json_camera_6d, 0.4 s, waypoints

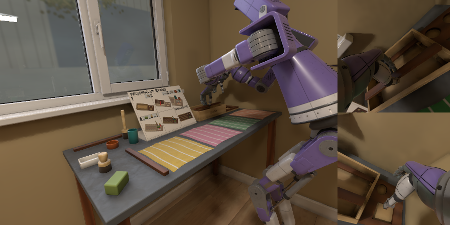R 429 -181 1416, 9 97 20, -52 -13 84, 88, tips 15 -5 125, 21 98 125, 4 99 125, -12 99 122. L 305 -66 1281, 11 99 5, 56 -2 -83, 19, tips 15 -28 125, 21 -62 125, 4 -63 126, -12 -60 121. Base. Camera 329, -8 -97 -21
{"right": {"position": [0.429, -0.181, 1.416], "rotation": [-0.849, 0.180, -0.497, -0.521, -0.130, 0.844], "gripper": 0.088, "thumb": [0.015, -0.005, 0.125], "index": [0.021, 0.098, 0.125], "middle": [0.004, 0.099, 0.125], "ring": [-0.012, 0.099, 0.122]}, "left": {"position": [0.305, -0.066, 1.281], "rotation": [0.821, -0.117, 0.559, 0.561, -0.018, -0.828], "gripper": 0.019, "thumb": [0.015, -0.028, 0.125], "index": [0.021, -0.062, 0.125], "middle": [0.004, -0.063, 0.126], "ring": [-0.012, -0.060, 0.121]}, "base": [0.000, 0.000, 0.000]}

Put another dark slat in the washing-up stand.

{"right": {"position": [0.429, -0.181, 1.416], "rotation": [-0.849, 0.180, -0.497, -0.521, -0.130, 0.844], "gripper": 0.088, "thumb": [0.015, -0.004, 0.125], "index": [0.021, 0.098, 0.125], "middle": [0.004, 0.098, 0.125], "ring": [-0.012, 0.098, 0.121]}, "left": {"position": [0.306, -0.063, 1.281], "rotation": [0.822, -0.117, 0.558, 0.559, -0.022, -0.829], "gripper": 0.004, "thumb": [0.015, -0.042, 0.121], "index": [0.021, -0.055, 0.123], "middle": [0.005, -0.058, 0.124], "ring": [-0.012, -0.059, 0.121]}, "base": [0.000, 0.000, 0.000]}
